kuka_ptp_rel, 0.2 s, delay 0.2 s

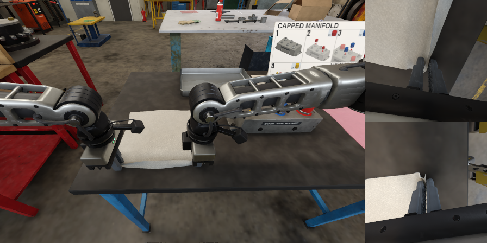R joints 91 25 -99 118 -93 82 1, 331 -44 13, 0 0 -100, -100 -4 0, 4. L joints 101 54 -112 131 -93 76 -12, 322 185 13, 0 0 -100, -100 -3 0, 10. Torso joints 389. Base. Head 0 45. Camera 119 0 385, 71 0 -70, 0 -100 0

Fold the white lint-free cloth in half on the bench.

R: GRIP(6.0)
L: GRIP(5.1)
